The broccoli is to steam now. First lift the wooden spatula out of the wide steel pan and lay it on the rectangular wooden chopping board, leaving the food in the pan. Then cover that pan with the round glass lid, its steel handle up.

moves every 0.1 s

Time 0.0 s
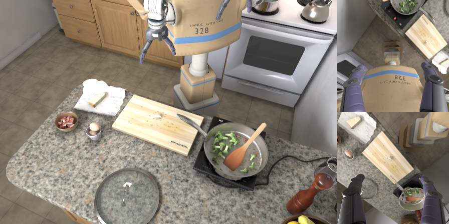C550 R489669467500600500592500539126t500426646i500574647e451601508 L568637497500600500408500462126t500575646i500426647e602599552

R501499502 L501499502
R501500502 L501501502
R501505502e502504502 L501506502e500508497
R501511502e504510504 L501512502e500516497
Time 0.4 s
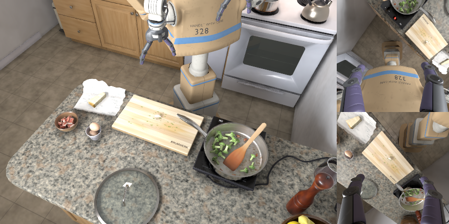C550 R489671467500600500592500539126t500426646i500574647e451602508 L568639497500600500408500462126t500575646i500426647e602600552

R500518502e504517504 L501518502e500522496
R501523502e501520502 L501523502e501523497
R501526502e499522500 L501527502e501522499
R501523501e500521500 L501524502e501522499
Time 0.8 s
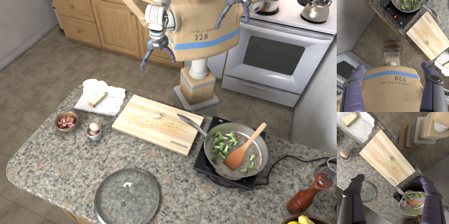C550 R489682467500600500592500539126t500426646i500574647e451610509 L568649497501600500408501462126t500575646i500426647e602608551

R500520501e501520501 L501520503e500522498
R501518502e502519501 L501518503e500523497
R501519502e502520501 L501519502e500524496
R501520502e502521500 L501520502e500524496
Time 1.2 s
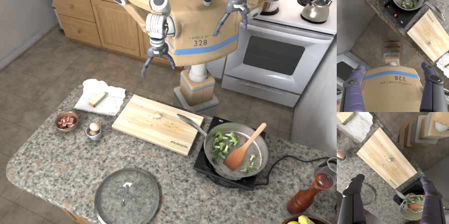C550 R489690467500600500592500539126t500426646i500574647e452618510 L568657497500600500408500462126t500575646i500426647e602617551

R500520502e501521500 L501521502e500524497
R500520502e501521500 L501521502e500523497
R501520502e501521499 L501520502e500522497
R501520502e501521498 L501520502e500522497
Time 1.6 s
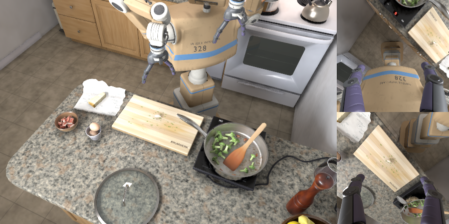C550 R489700467500600500592500539126t500426646i500574647e452627511 L568667497500600500408500462126t500575646i500426647e603626551

R501519502e501521499 L501520502e500523497
R501518502e501521499 L500519502e500523497
R501518502e502521500 L501519502e500524496
R500515502e504519502 L501515502e500524495
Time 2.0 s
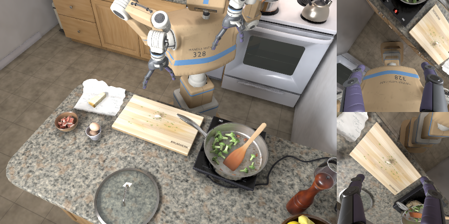C550 R489708467500600500592500539126t500426646i500574647e452636511 L568675497500600500408500462126t500575646i500426647e603635550

R500508501e504513501 L501508502e500518495
R501502501 Le500509496
hold
hold
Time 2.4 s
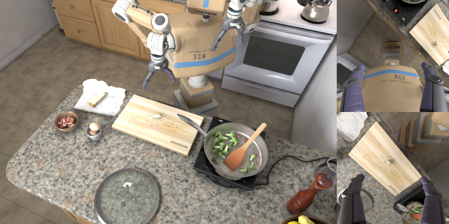C550 R489709467500600500592500539126t500426646i500574647e453639512 L568676497500600500408500462126t500575646i500426647e603640549

hold
L506506494499496503500t500497500i500504500
L512511486499492506500t500488500i500512500
L517515479498489509500t500488500i500512500
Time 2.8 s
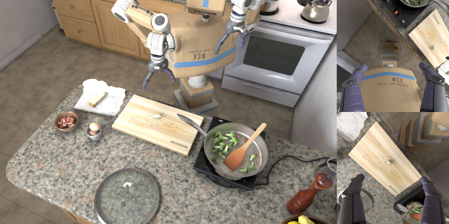C550 R489709467500600500592500539126t500426646i500574647e453639511 L571680493495600499411495455116t500567646i500434647e605639549

L520518475496488510500t500490500i500511500
L521520473495487511500t500493500i500511500
L521520472494486512500t500495500i500511500e514497504
L521520472492486512500t500495500i500511500e513494509
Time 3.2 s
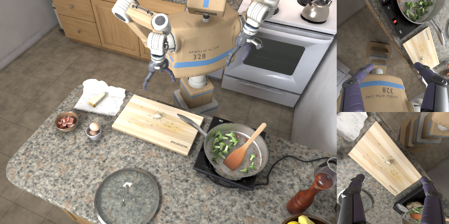C550 R489709467500600500592500539126t500426646i500574647e453639511 L579688481479597490423478440093t500557646i500448647e612639549

L523521473490486510500t500494500i500511500e515494510
L523521474488487509500t500493500i500511500e517496508
L522520476487487508500t500492500i500511500e518498506
L521520477486488508500t500492500i500512500e520499505
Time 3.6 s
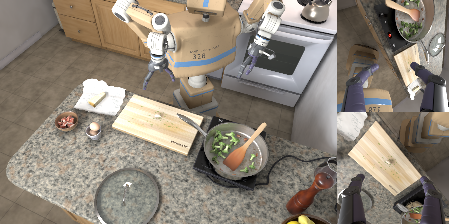C550 R489709467500600500592500539126t500426646i500574647e453639511 L588697469470591470440458432071t500548646i500461647e619637552

L519519479485489507500t500492500i500512500e522501504
L518518481484489507500t500492500i500511500e524503503
L517517483484489506500t500492500i500506500e526505501
L516517485483490505500t500489500i500504500e528507498
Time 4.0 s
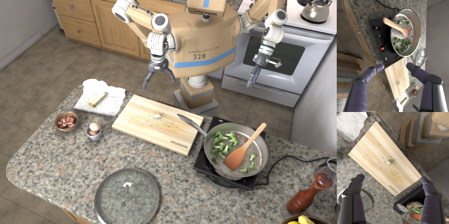C550 R489709467500600500592500539126t500426646i500574647e453639511 L595705459468579447455438435050t500538646i500472647e629638554

L516517485483490504500t500488500e529511495
L515517486483490504500t500493498i500513496e529515492
L515518486483490504500t500496500i500500499e530520488
L515517487483491503500e530524486
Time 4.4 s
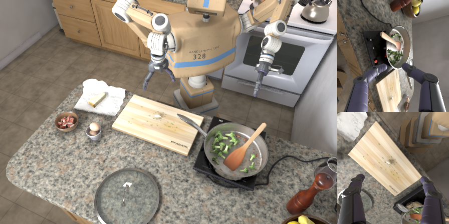C550 R489709467500600500592500539126t500426646i500574647e453639511 L601713452473562426467422447035t500529646i500477645e642644551

L515518488483491503500i500494502e529529483
L514517488483490504500t500499500i500497501e526532481
L514516488484490504500e523534480
L513516489486491504500e521537481
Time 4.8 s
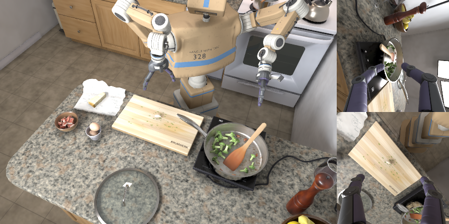C550 R489709467500600500592500539126t500426646i500574647e453639511 L607720446481542411478410462038t500528646i500473647e653656544

L512514490488492504500e520538484
L511513491489493505500e518538486
R500498502 L510511493491494504500e515535489
L506507497495496502500e510524494
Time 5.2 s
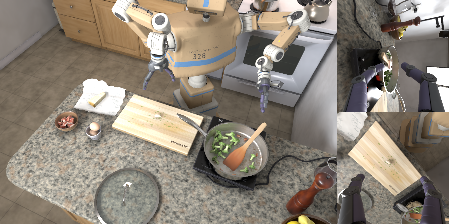C550 R489709467500600500592500539126t500426646i500574647e452639512 L612726442488529405486405473038t500527646i500473647e660671539

L502501500e503511497
L500498501e500502499
hold
hold
hold
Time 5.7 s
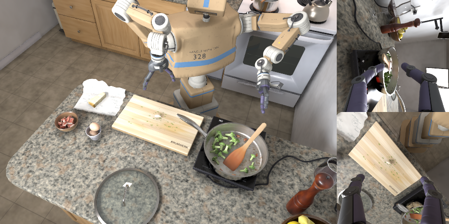C550 R489709467500600500592500539126t500426646i500574647e452639512 L612726442488528405486405473038t500527646i500473647e661673538

hold
L500498502
L500497503
hold
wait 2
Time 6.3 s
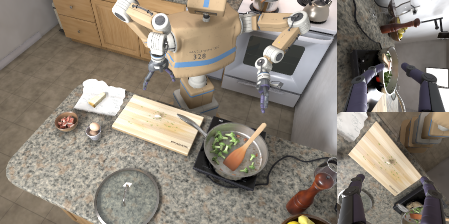C550 R489709467500600500592500539126t500426646i500574647e452639512 L612725443488528405486405473038t500527646i500473647e661673538

L500510494e503519493
L499521487499500501500e502530487
L499526481e497531484
L498523478499501500500e493528484
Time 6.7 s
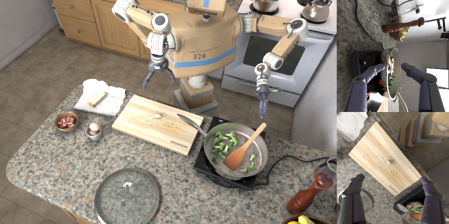C550 R489709467500600500592500539126t500426646i500574647e453639512 L612733437488528405487404474038t500527646i500473647e661682534

L497518477e493527486
L497512479e491522487
L497507482
L498504486
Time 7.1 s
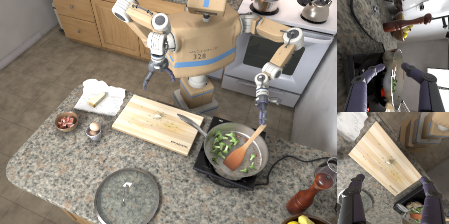C550 R489709467500600500592500539126t500426646i500574647e452639512 L610739428487528405486404474038t500527646i500473647e658691529

L500501492
hold
hold
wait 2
Lt500495500i500505500
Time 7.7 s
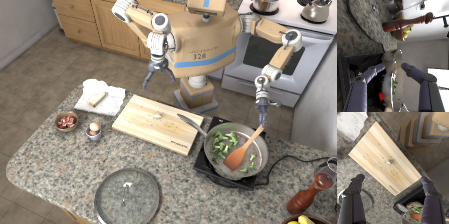C550 R489709467500600500592500539126t500426646i500574647e452639512 L610740425487527405486404474038t500527646i500473647e656692528

hold
Lt500495500i500505500
Lt500495500i500505500
Lt500495500i500505500
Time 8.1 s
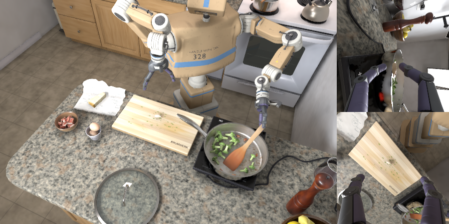C550 R489709467500600500592500539126t500426646i500574647e452639512 L610740425487527405486404474026t500521646i500479647e656692528

Lt500495500i500505500
Lt500495500i500505500
Lt500495500i500505500
Lt500495500i500505500
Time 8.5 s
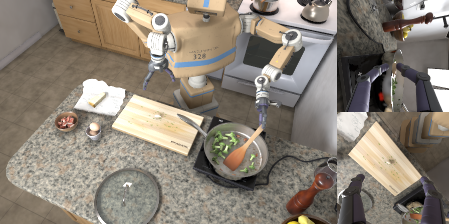C550 R489709467500600500592500539126t500426646i500574647e452639512 L610740425487527405486404474014t500515646i500484647e656692528

Lt500494500i500505500
L500499502t500500499i500505500
Lt500501499i500505500
Li500505500
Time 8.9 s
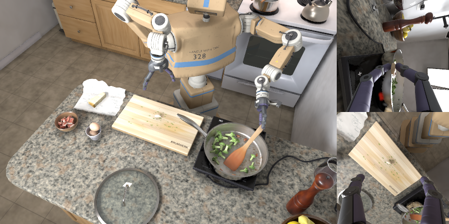C550 R489709467500600500592500539126t500426646i500574647e452639512 L610740425487527405486404474007t500514646i500490647e656692528

Li500505500
Lt500496499i500505498
Lt500484493i500520488
Lt500473485i500534475
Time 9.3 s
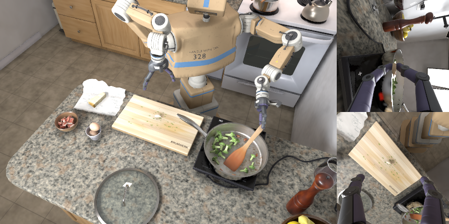C550 R489709467500600500592500539126t500426646i500574647e452639512 L610740425487527405486404474002t500513646i500494646e656692528

Lt500469481i500539469
hold
L500495502499500501500
L500490502497500503500i500539470
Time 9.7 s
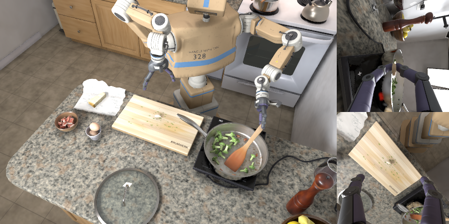C550 R489709467500600500592500539126t500426646i500574647e452639512 L610739425487527405487404475000t500511645i500495645e656692528

L499485503495500505500
L497482503493500507500
L497479503492500508500
L498479503492500508500
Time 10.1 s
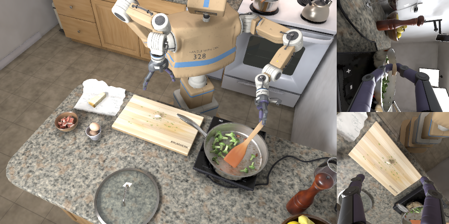C550 R489709467500600500592500539126t500426646i500574647e452639512 L609732426485518403495402483000t500511645i500495645e658692529

L498481503493500507500
L497484503494500505500
L499490502496500503500
L500496502
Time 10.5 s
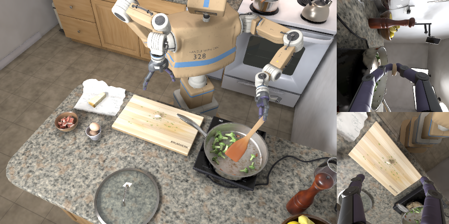C550 R489709467500600500592500539126t500426646i500574647e452639512 L608726426484509402502400490000t500511645i500495645e659693529

hold
hold
L493489505497502503500
L484479509495504506500
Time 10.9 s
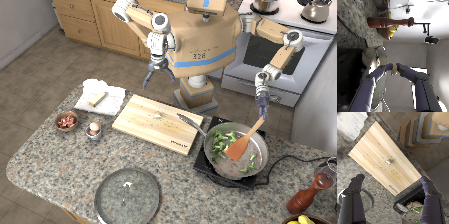C550 R489709467500600500592500539126t500426646i500574647e452639512 L607725427483507402504400492000t500512645i500495645e659693530

L475473514494506508500e498496499
L468473517494508508500e495495497
L460481520495509505500
L454490522497509503500
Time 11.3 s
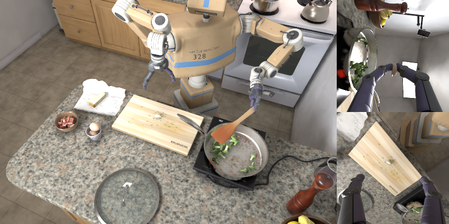C550 R489709467500600500592500539126t500426646i500574647e452639512 L593715433473498404513401498000t500512645i500495645e658691529

L452498524499509501500
L452499524499509500500
L452501524499509500500e479501487
L452501524500509500500
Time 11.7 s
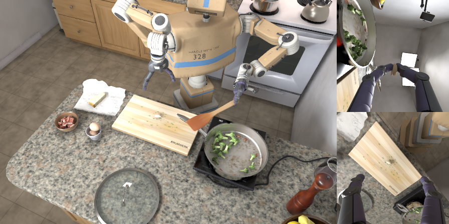C550 R489709467500600500592500539126t500426646i500574647e453639512 L572715443461497408513401498000t500512645i500495645e650693524

L452502523500509500500
L452503524500509500500
L454508523501509499500
L456514522501508498500
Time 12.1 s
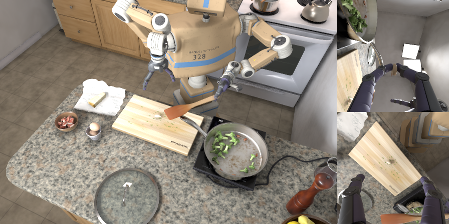C550 R489709467500600500592500539126t500426646i500574647e453639512 L552718452450498414512401495000t500512645i500495645e640695519

L460524520503507496500e473510490
L466535517504505494500e473513491
L477542512505503493500e479517494
L485549509506501492500e483522496
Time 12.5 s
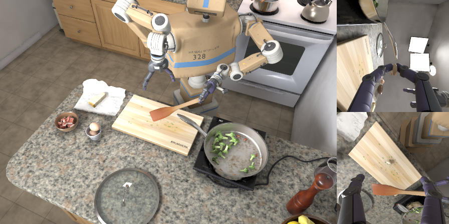C550 R488709467500600500592500539126t500426646i500574647e453639512 L537732458444507418503401489000t500512645i500495645e630700515

L491549507507500494500e487526498
L493549506509500497500e495536502
L496538504512500502500e502535504
L499527502515499507500
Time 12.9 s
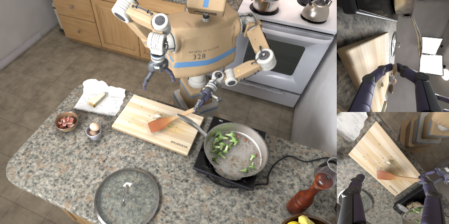C550 R489709467500600500592500539126t500426646i500574647e453639512 L533752460444520420499403476000t500512645i500495645e627713515

L501516501516499509500
L501510501517499510500
L501506501517499510500
L501506501517500510500
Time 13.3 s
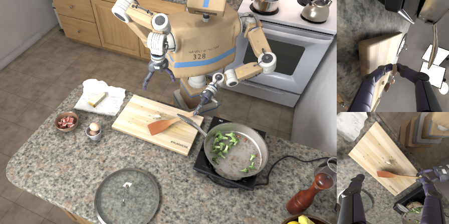C550 R489709467500600500592500539126t500426646i500574647e453639512 L533758460442531425513412454000t500512645i500495645e631719517

L501506501516500510500
L501505501515500510500i500538471
L501505501514500509500
L501504501512501508500
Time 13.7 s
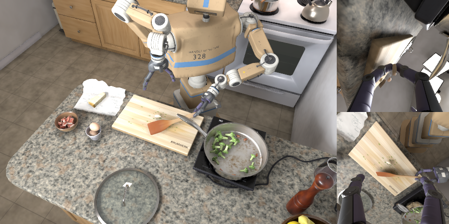C550 R489709467500600500592500539126t500426646i500574647e453639512 L533761460437538432524427436000t500511645i500495645e633722519

L501503500511501507500
L501502500510501507500
L501502501508500506500
L501501502507500504500
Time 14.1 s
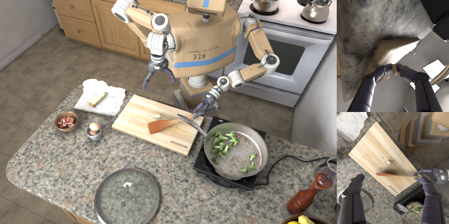C550 R489709467500600500592500539126t500426646i500574647e453639512 L534763460433541438531440426000t500512645i500495645e635723520

L501501502
hold
L500500502500500500500
hold
Lt500477487i500530480
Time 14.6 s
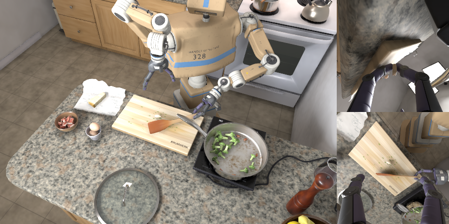C550 R489709467500600500592500539126t500426646i500574647e453639512 L534763460432542440532444424000t500512645i500495645e635723520

Lt500492497i500511495
L500499502t500501500i500499500
L500498502t500503500i500497500
Lt500504500i500495500
L500497503t500512500i500482501
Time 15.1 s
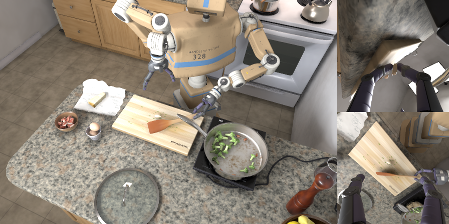C550 R489709467500600500592500539126t500426646i500574647e453639512 L534763460432542440532443424007t500516646i500493645e635723520

L499496504t500513500i500479501
L499495505t500509500i500479501
L499494507t500499500i500481501
L498487509i500484501
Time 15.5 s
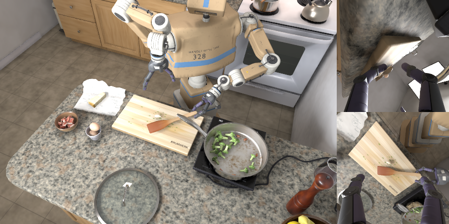C550 R489709467500600500592500539126t500426646i500574647e453639512 L533761461432543440532443424035t500527646i500476646e635722520

L497476511
L503465510499499500500i500502501
L513460508499497500500i500509500e511473498
L528463502500494500500i500510500e520473502
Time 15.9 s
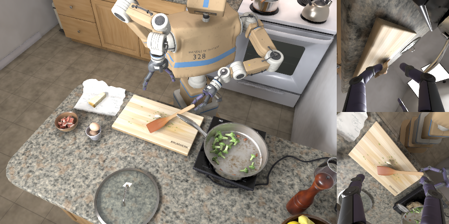C550 R489709467500600500592500539126t500426646i500574647e453639512 L535749465433542438533443425037t500524646i500470647e638715519

L540467496500492500500e526476507
L547471492500490500500e529478510
L546475491500490500500e527479511
L542479492500491500500e523482512
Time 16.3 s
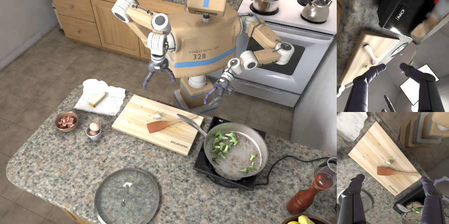C550 R489709467500600500592500539126t500426646i500574647e453639512 L552737462442542430543443430031t500524646i500476646e649705522

L539480493500492500500
L533483494500494500500
L528486495500495500500
L517491497500496500500
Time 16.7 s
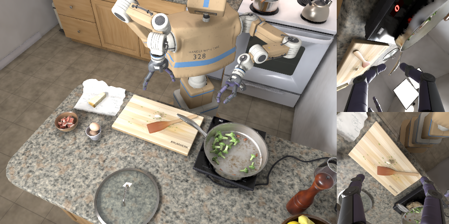C550 R489709467500600500592500539126t500426646i500574647e452639512 L567730458449542425549443434031t500524646i500476646e657700527

hold
hold
hold
R490500498496500498500t500505500i500494500
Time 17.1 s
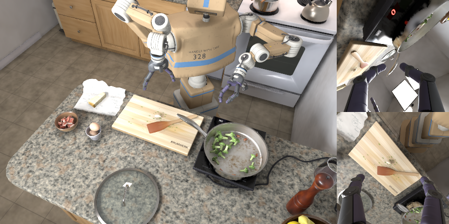C550 R489709467500600500592500539126t500426646i500574647e452639512 L568730458450542424550443435031t500524646i500476646e658699528

R479503494492500495500t500512500i500488500 L501498502
R469505490489500492500t500511500i500489500
R464506487487500491500t500510499i500490499e459527518
R463507483485501492500t500507500i500489500e463528522 L500499501
